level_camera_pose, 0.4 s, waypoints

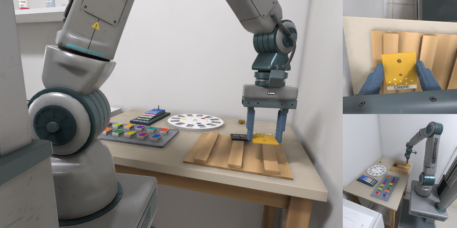R 225 177 522, 0 100 -1, -98 0 19, 54. Base. Camera 255, 0 23 97, 100 -1 0
R556544380500600499402500519054 B500500500

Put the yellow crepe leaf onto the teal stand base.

R544544402499600499405498469045
